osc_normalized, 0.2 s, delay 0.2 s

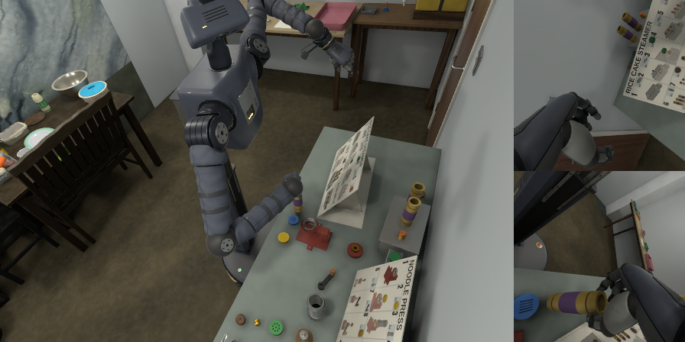R 272 -47 947, 30 27 -92, -68 73 0, 21, tips 15 21 124, 15 71 125, 7 44 68, -10 40 60, -21 40 55. L 399 399 1241, 22 36 -91, -85 53 0, 32, tips 15 -15 124, 15 -79 126, 6 -43 74, -10 -41 66, -22 -39 59. Base. Camera 489 -782 1963, -31 60 -74, 94 29 -15

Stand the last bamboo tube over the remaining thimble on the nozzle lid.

[0.171, -0.099, 0.196, 0.000, -0.002, -0.063, 0.88, 0.001, 0.006, -0.001, 0.000, 0.000, 0.000, 0.000, 0.000, -0.006, 0.000, 0.000, 0.000, -0.002, 0.007, -0.009, 0.000, 0.000, 0.000, 0.000, 0.000, 0.000, 0.34, 0.000, 0.000, 0.000, 0.000, 0.000, 0.000, 0.000, 0.000, 0.000, 0.000, 0.000, 0.000, 0.000, 0.000, 0.000, 0.000, 0.000, 0.000]
